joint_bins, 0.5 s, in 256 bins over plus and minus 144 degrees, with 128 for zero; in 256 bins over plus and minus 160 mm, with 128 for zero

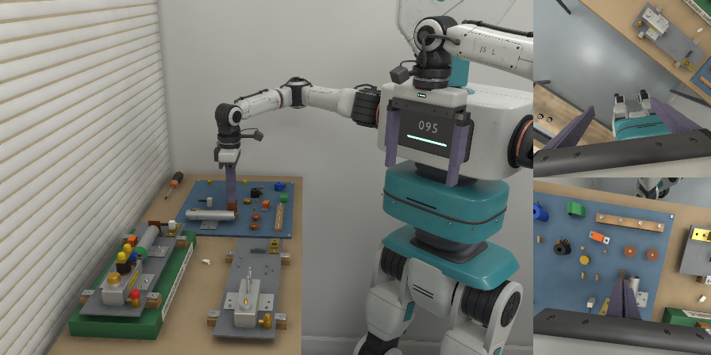R joints 104 99 -107 108 87 -87 -126, 322 -521 66, 0 0 -100, 70 71 0, 2. L joints 127 29 -83 113 130 -98 89, 291 78 324, 0 0 -100, 0 -100 0, 128. Torso joints 397. Base. Camera 1098 562 664, -60 -71 -37, -76 65 0

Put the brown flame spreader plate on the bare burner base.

128 118 134 135 132 124 144 1 128 128 128 128 128 128 128 255 128 128 128 128
